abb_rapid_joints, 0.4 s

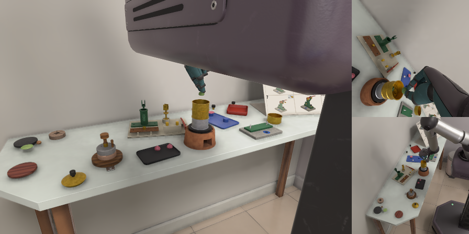R joints -23 57 -31 131 7 -39 5, 429 -115 195, -1 -39 -92, 99 -10 3, 0, tips 16 39 125, 17 55 125, 6 44 72, -10 40 64, -22 39 58. Torso joints 880. Base. Camera -145 239 352, 85 -39 -36, -42 -91 0
MoveAbsJ [-22.9,57.5,-30.6,131.4,7.0,-38.7,4.5], vmax, fine, tool0;
g_MoveTo 0.0;
Set_thumb [15.6,38.6,124.6];
Set_index [16.6,54.9,125.5];
Set_middle [6.3,43.7,71.6];
Set_ring [-9.7,40.4,63.7];
Set_little [-21.6,39.2,57.7];
Set_torso [880.5];
Set_base [0.0,0.0,0.0];

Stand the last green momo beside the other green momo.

MoveAbsJ [-16.2,58.2,-30.1,130.1,-3.8,-42.1,3.9], vmax, fine, tool0;
Set_thumb [16.2,41.0,123.3];
Set_index [16.9,52.7,124.8];
Set_middle [6.3,43.7,71.5];
Set_ring [-9.8,40.5,64.2];
Set_little [-21.4,39.1,58.2];
